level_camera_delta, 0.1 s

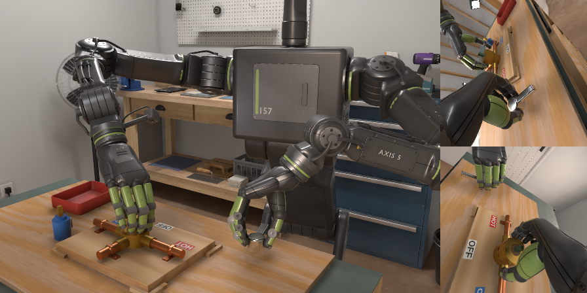R -159 324 705, 0 100 0, 59 0 -81, 67, tips 15 6 124, 21 87 125, 4 88 125, -12 88 122, -28 90 109. L 65 353 670, -10 94 -32, 95 0 -31, 25, tips 15 -28 124, 21 -68 125, 5 -67 125, -12 -63 122, -28 -65 109. Base. Camera 405, 0 26 97, 100 1 0

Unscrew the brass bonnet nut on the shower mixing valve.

R501499499500529500501t500499500i500500500m500500500r500500500l500500500 L500499500500500500485t501483495i499512496m500504498r500500500l500500500 B500500500
